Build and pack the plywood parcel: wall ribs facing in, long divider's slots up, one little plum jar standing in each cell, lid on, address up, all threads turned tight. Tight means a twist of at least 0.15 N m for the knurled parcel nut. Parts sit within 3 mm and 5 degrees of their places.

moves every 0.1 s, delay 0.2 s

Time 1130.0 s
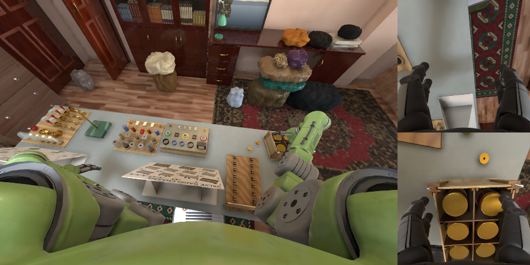C558 R631685340492600503497497600126t518426646i518574647m482577645r482426646e586617280 L367668282500600500470500405126t518574647i518426647m482426647r482574647e434631254

R498504495m500489504
R498504495i500500499m500489504
R498504495i500500499m500488504
R499504495i500501500
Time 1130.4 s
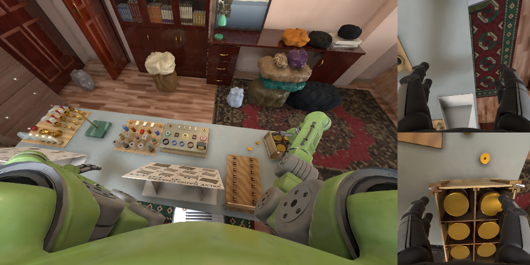C558 R631685339492600503497496600126t518426646i518574647m482576646r482426646e585618280 L367668282500600500470500405126t518574647i518426647m482426647r482574647e434631254

Ri500501500m500488504
hold
hold
R499502498m500488504
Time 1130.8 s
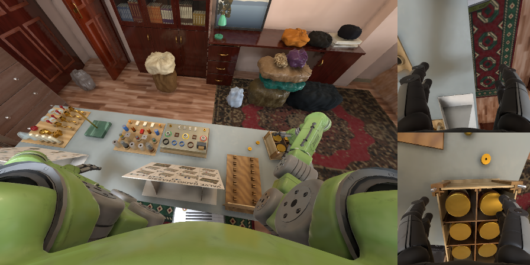C558 R631685339492600504497496600126t518426646i518574646m482575646r482426646e585618279 L367668282500600500470500405126t518574647i518426647m482426647r482574647e434631254

R499499500
R500497501m500488504
R500495500
R500490499m500495502
R500486499m500500501
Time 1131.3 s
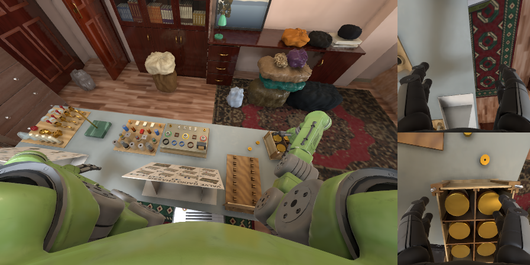C558 R631683339492600502497497600126t518426646i518574646m482566649r482426646e585617280 L367668282500600500470500405126t518574647i518426647m482426647r482574647e434631254

R500484499m500508498e501494502
R500485499m500509497e501495502
R500484499m500507497e501494502
R500484499
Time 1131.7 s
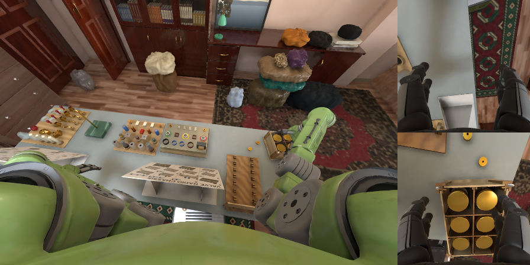C558 R631677339492600502497498600126t518426646i518574646m482570649r482426646e585615280 L367667282500600500470500405126t518574647i518426647m482426647r482574647e434631254

R500488499
R500492499
hold
hold
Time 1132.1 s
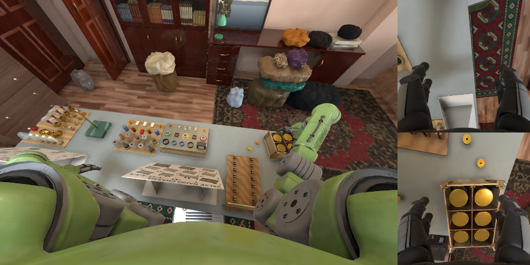C558 R631672339492600502497498600126t518426646i518574646m482574647r482426646e585613280 L367668282500600500470500405126t518574647i518426647m482426647r482574647e434632254

hold
R499502503t500506500i500494500m500495500r500506500
R499503508499500499500t500512500i500488500m500489500r500512500
R499504510499500498500t500512500i500488500m500489500r500512500
R499504511500500498500t500509500i500489500m500490500r500512500
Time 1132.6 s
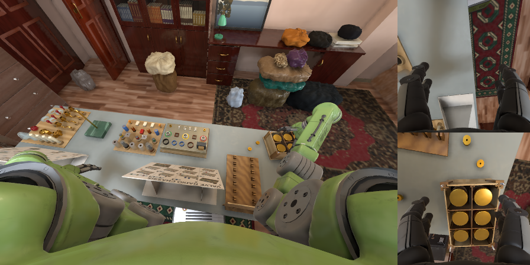C558 R630672340491600502497498600126t518428647i518572647m482572647r482427647e585613280 L367668282500600500470500405126t518574647i518426647m482426647r482574647e434632254

R499505510500500498500t500506500i500488500m500489500r500512500
R498504510500500498500t500504500i500488500m500489500r500512500
R498504509500500498500t500505500i500488500m500490500r500512500
R499503509500500498500t500506500i500488500m500489500r500512500
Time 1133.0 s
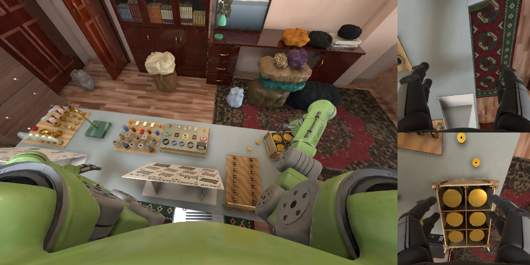C558 R630674345494600500497499600096t518443647i518555647m482556647r482446647e585612284 L367668282500600500470500405126t518574647i518426647m482426647r482574647e434632254

R499504508500500498500t500508500i500488500m500489500r500512500
R499503508500500498500t500509500i500488500m500489500r500512500
R499504507t500509500i500488500m500489500r500512500
R500503506500500498500t500509500i500488500m500488500r500512500
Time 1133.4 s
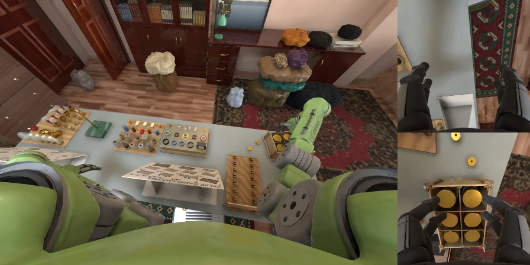C558 R630674348496600500497500600077t518449647i518542647m482544647r482458647e585612287 L367668282500600500470500405126t518574647i518426647m482426647r482574647e434632254

R499503505t500508500i500495500m500488500r500505500
R499502505t500511500i500495500m500494500r500505500
R500501504t500512500i500496500m500494500r500504500
R500502503500500499500t500508500i500499500m500498500r500501500
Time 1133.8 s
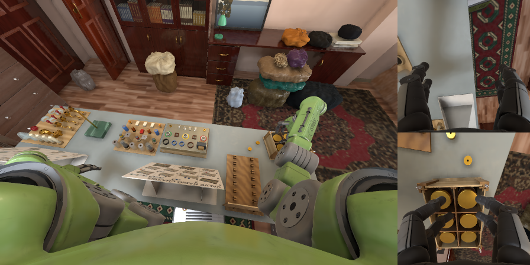C558 R629676351499600500497500600052t518462647i518529647m482529647r482471647e585612289 L367668282500600500470500405126t518574647i518426647m482426647r482574647e434632254

R499502502t500505498i500489497m500488497r500511497
Rt500502500i500499500m500499500r500501500
R500500500t500504499i500495499m500495498r500505499
Rt500510498i500490497m500490497r500510497
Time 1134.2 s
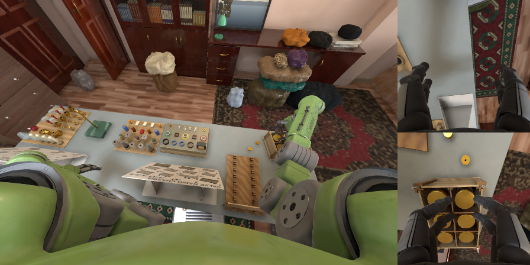C558 R629676353499600499497501600034t518472646i518522646m482522646r482478646e585611290 L367668282500600500470500405126t518574647i518426647m482426647r482574647e434632254

Rt500499500i500502500m500502500r500498500
Rt500498502i500506502m500506502r500494502
R500502499t500497501i500508502
R500506500m500504501r500496501
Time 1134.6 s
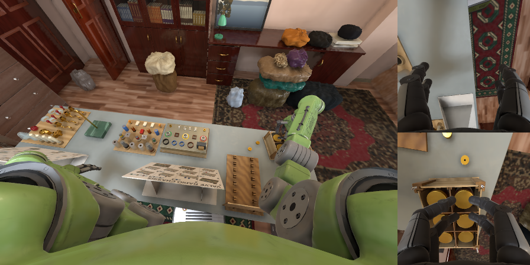C558 R629676353499600500497500600027t518476646i518519645m482519645r482481645e585611290 L367668282500600500470500405126t518574647i518426647m482426647r482574647e434632254

R500509500i500501500
R500509500
R500509499t500500501
R500512499
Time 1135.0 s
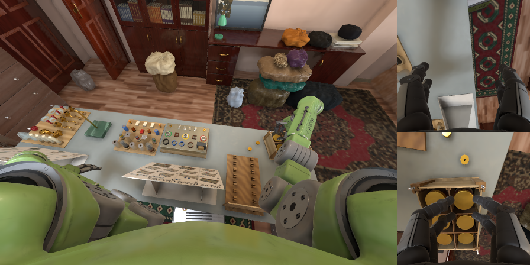C558 R629678353499600499497501600034t518475646i518525646m482525647r482475647e586612290 L367668282500600500470500405126t518574647i518426647m482426647r482574647e434632254

R500516499
R500513499501499499500
R500508499
R499504499
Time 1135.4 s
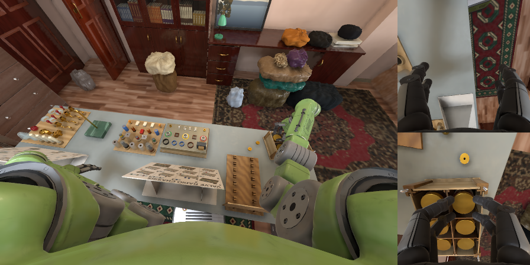C558 R630684353499600499497501600034t518475647i518525646m482525647r482475647e586614291 L367668282500600500470500405126t518574647i518426647m482426647r482574647e434632254

hold
R500502499
Rt500499499
Rt500501499i500498500m500497500r500502500
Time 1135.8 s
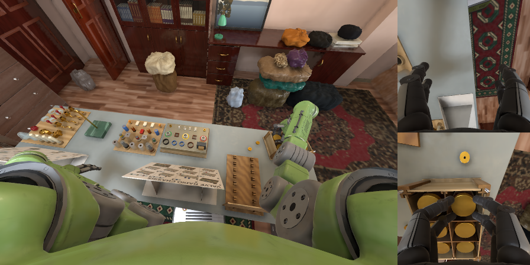C558 R630685354500600500496500600034t518475647i518525646m482525647r482476646e586614290 L367668282500600500470500405126t518574647i518426647m482426647r482574647e434632254

Rt500501500i500496500m500495500r500504500
Rt500499500i500496500m500495500
Ri500501500m500500499r500504500
Ri500501500m500501500r500505500
Rt500501500i500498500m500497500r500501500
Rt500510497i500485495m500484495r500514495
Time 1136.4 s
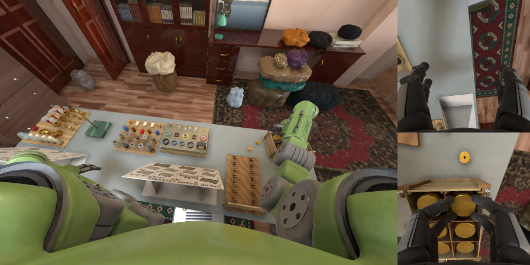C558 R630685353500600500496500600033t518475646i518524647m482523646r482478647e586614290 L367668282500600500470500405126t518574647i518426647m482426647r482574647e434632254

Rt500518494i500472489m500472489r500526489
Rt500522491i500466484m500465483r500534483
Rm500466483r500535483
hold
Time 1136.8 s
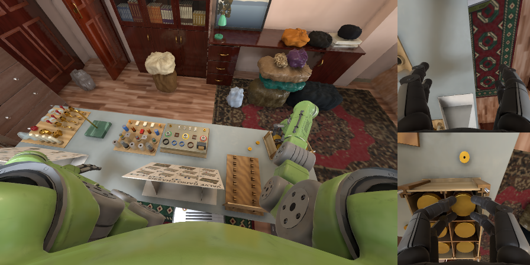C558 R630685354500600500496500600026t519480645i518521646m482520647r482477647e586614290 L367668282500600500470500405126t518574647i518426647m482426647r482574647e434632254

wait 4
R500500499
R500498499
R500497500t500517493i500470486m500470485r500532485
R501497502t500513495i500476490m500476489r500526489
R500499502
R500501500t499515494i500473488m500474488r500529487
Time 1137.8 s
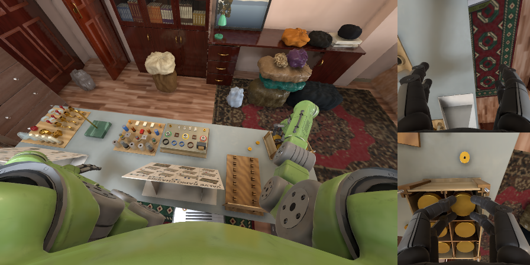C558 R629684354500600500496500600026t520479645i518521646m482518646r482478647e585614290 L367668282500600500470499405126t518574647i518426647m482426647r482574647e434631253

R500502499t498518493i500470486m500471486r500532485
R500501499t498519492i500469485m500470485r500533484
Rt498516493i500472487m500473487r500530486
Rt498513495i500476490m500478490r500525489
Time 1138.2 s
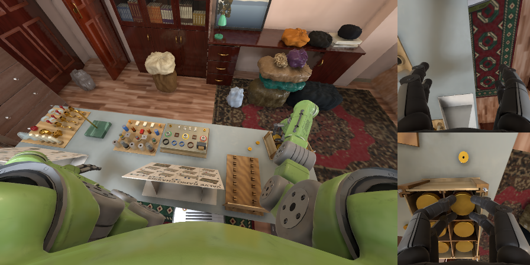C558 R630684354500600500496500600026t520479645i518521646m482518646r482478647e586614291 L367668282500600500470500405126t518574647i518426647m482426647r482574647e434632254

Rt499513495i500477490
Rt499509497i500483494m500484494r500519493
Rt499502499i500495498m500497498r500507497
Rt499496501i500503500m500506500r500498499
Ri500505501m500507501r500497500
Rt499495501i500505500m500508501r500496500
Rt499498501i500503501m500503501
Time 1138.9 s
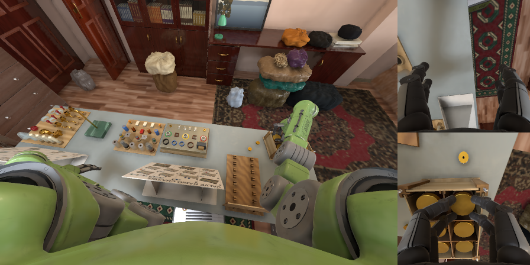C558 R630684354500600500496500600028t519478646i518522646m482520646r482478646e586614291 L367668282500600500470500405126t518574647i518426647m482426647r482574647e434632254

R500499499i500502500m500502500r500499500
R500496500i500502500
R500490500i500501500
R500484500
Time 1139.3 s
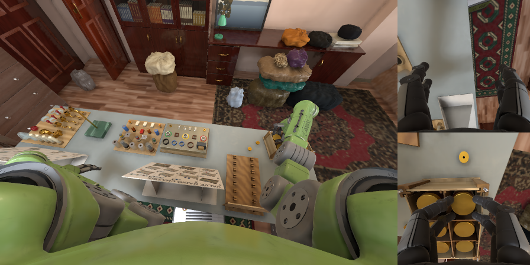C558 R630684354500600500496500600034t518475647i518525647m482525647r482474646e586614291 L367668282500600500470500405126t518574647i518426647m482426647r482574647e434632254

R500477499
R500474498i500499500
R500479498
R500487499
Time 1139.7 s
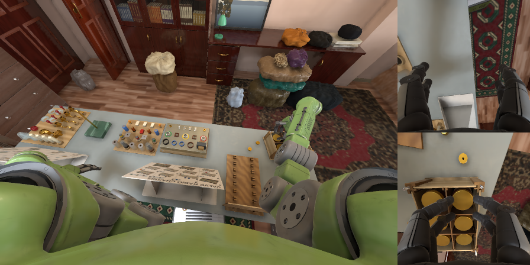C558 R630678354500600500496500600035t518475647i518526647m482525646r482475646e585612290 L367668282500600500470499405126t518574647i518426647m482426647r482574647e434632253

R500495500
hold
R500500499
hold
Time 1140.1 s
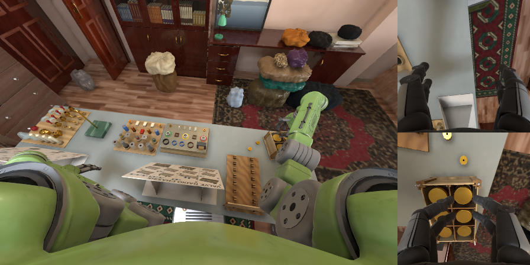C558 R630671354500600500496500600035t518475647i518525647m482525646r482475646e585609291 L367668282500600500470500405126t518574647i518426647m482426647r482574647e434632254

hold
R500501499
R500503499
R499512499
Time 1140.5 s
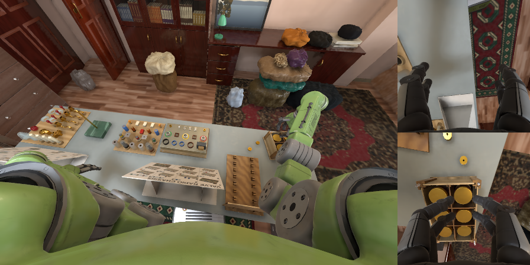C558 R630671354500600500496500600035t518475647i518525647m482525646r482475646e585609291 L367668282500600500470500405126t518574647i518426647m482426647r482574647e434632254

R498522498
R498523498
R499518498500500500500
R500516499
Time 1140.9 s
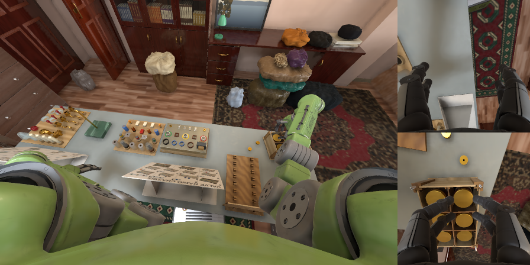C558 R629677354500600500496500600034t518475647i518525647m482525646r482475646e585611290 L367668282500600500470500405126t518574647i518426647m482426647r482574647e434632254

R500518498
R500514498
R499508499
R500503500
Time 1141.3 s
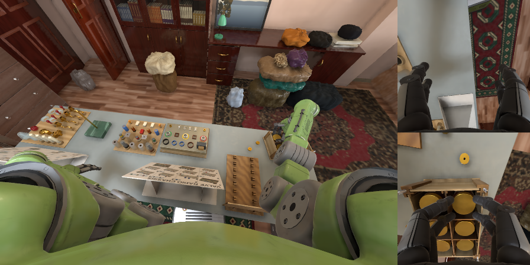C558 R629684353500600500496500600034t518475647i518525647m482525646r482475646e585614291 L367668282500600500470500405126t518574647i518426647m482426647r482574647e434632254

Ri500501500
hold
Ri500502501
R499502499t500504500i500499501m500498501r500502501
Rt500506499i500496500m500496500r500504500
Rt500506500i500495500m500495500r500505500
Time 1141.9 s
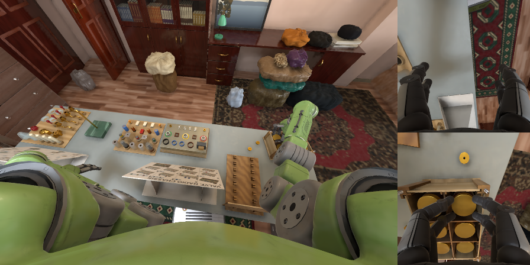C558 R629685354500600500496500600033t518475647i518523646m482525646r482475646e585614291 L367668282500600500470500405126t518574647i518426647m482426647r482574647e434632254

Rt500500499i500495500m500495500r500505500
Rt500501500i500499500m500499500r500501500
Rt500509497i500487496m500487496r500513496
Rt500518494i500476490m500476490r500524490
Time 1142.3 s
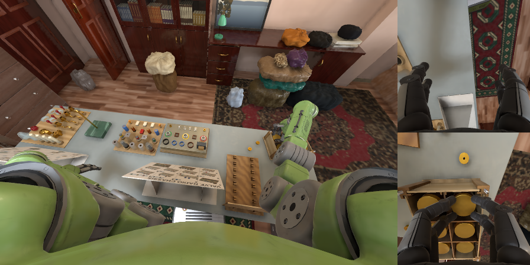C558 R629684354500600500497500600028t518478646i518522647m482521647r482478647e585614291 L367668282500600500470500405126t518574647i518426647m482426647r482574647e434632254

Rt500520491i500470486m500471486r500530486
Rt500519492i500472487m500472487r500529487
Rt500517493i500473488m500474488r500527488
Ri500474489m500475489r500526489
Rt500516493i500475489
Rm500476489r500525489
R500500499t499515494m500476490
R500498499t499515494
R501498499
R502498500
R502500500
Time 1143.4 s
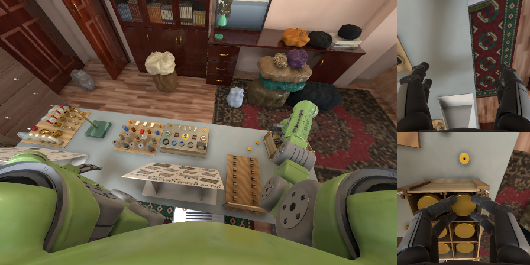C558 R629684354500600500496500600025t519481646i518521647m482521647r482478647e585614290 L367668282500600500470500405126t518574647i518426647m482426647r482574647e434632253

R501501500
hold
hold
Ri500476490r500525490
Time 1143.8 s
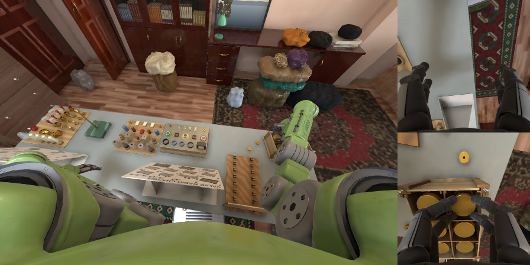C558 R630684354500600500496500600025t519481646i518521647m482521647r482478647e586613291 L367668282500600500470500405126t518574647i518426647m482426647r482574647e434631253

Rt499510496i500482493m500482493r500519493
Rt499501499i500494497m500494497r500507497
Rt499495501i500503500m500503500r500498500
Rt499494501i500504500m500505500r500497500
Rt500494501i500505501r500497500
Rt500497500i500503500
Ri500501500m500501500r500499500
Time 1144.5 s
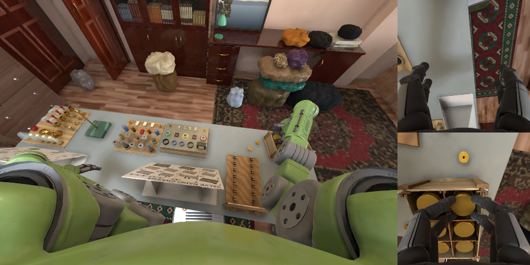C558 R630684354500600500496500600032t518476647i518524647m482524646r482476647e586613291 L367668282500600500470500405126t518574647i518426647m482426647r482574647e434632253

Rt500501500
R500499499
R500497499
R500492499
R500487501
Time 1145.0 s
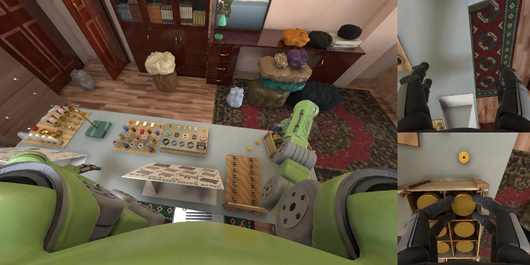C558 R630684354500600500496500600034t518475647i518525647m482525646r482475647e586613291 L367668282500600500470500405126t518574647i518426647m482426647r482574647e434632254

R499483506
R499481512e503488511
R500482519e506484518
R499487523e507482521
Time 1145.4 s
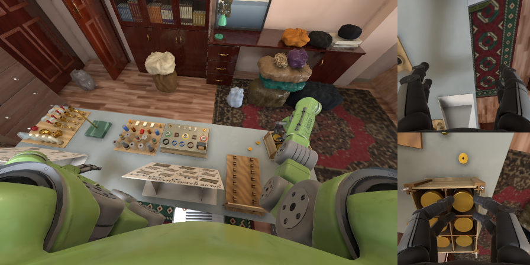C558 R629678356500600500496500600034t518475647i518525647m482525646r482475647e586610293 L367668282500600500470500405126t518574647i518426647m482426647r482574647e434632254

R499491520e505484518 Le499498501
R500495512
R500498504
hold
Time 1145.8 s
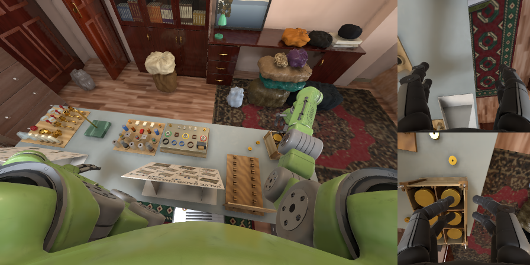C558 R629672363500600500496500600034t518475647i518525647m482525646r482475647e588604298 L367667282500600500470500405126t518574647i518426647m482426647r482574647e434631253

hold
hold
B500499500
B498492500
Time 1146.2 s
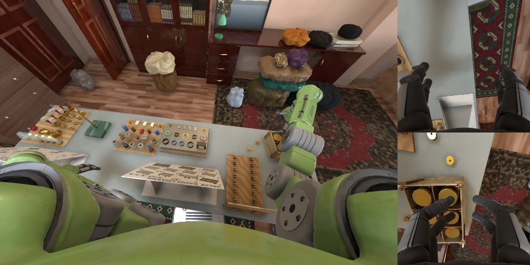C558 R629671365500600500496500600034t518475647i518525647m482525646r482475647e588603300 L367667282500600500470500405126t518574647i518426647m482426647r482574647e434631254

B494480500
B490465500
B487454500
B486448500
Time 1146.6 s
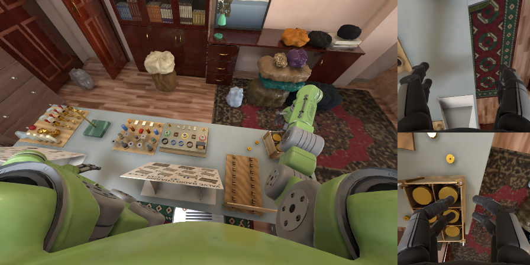C559 R631671364501600500496500600034t518475647i518525647m482525646r482475647e593603298 L369668281500600499470500405126t518574647i518426647m482426647r482574647e439631252

B485448500
B487453500
B490463500
B494476500
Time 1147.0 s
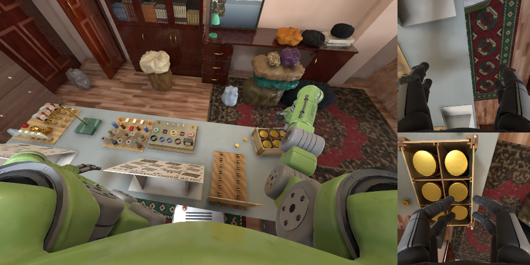C558 R629672365500600500497500600034t518475647i518525647m482525646r482475647e587603300 L367666282499600500470500405126t518574647i518426647m482426647r482574647e433631254

hold
hold
hold
hold
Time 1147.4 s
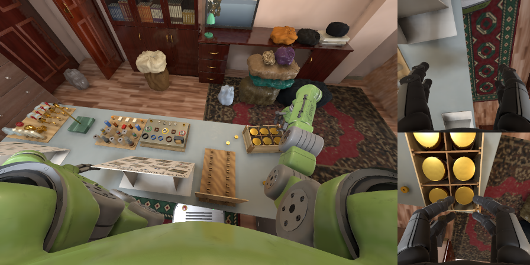C558 R628672365500600500496500600034t518475647i518525647m482525646r482475647e586603300 L366666282499600500470499405126t518574647i518426647m482426647r482574647e431631254

hold
hold
hold
hold
